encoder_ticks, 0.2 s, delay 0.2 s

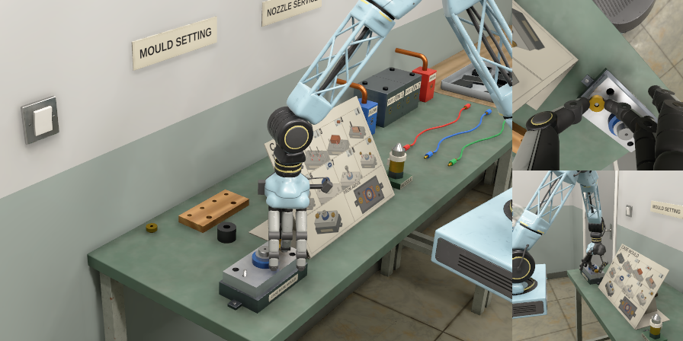R joints -17 31 30 119 -27 36 -75, 478 371 90, 1 0 -100, -77 64 -1, 24, tips 0 -26 175, 30 95 176, 0 21 177, -30 96 175. Torso joints 529. Base. Camera -574 1440 1023, 66 -61 -45, -67 -74 2
1853,2400,2388,3406,1744,2456,1198,24,0,-26,175,30,95,176,0,21,177,-30,96,175,529,0,0,2048

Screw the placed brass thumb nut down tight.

1917,2415,2467,3408,1683,2477,960,26,0,-28,175,30,96,176,0,23,176,-30,98,175,529,0,0,2048
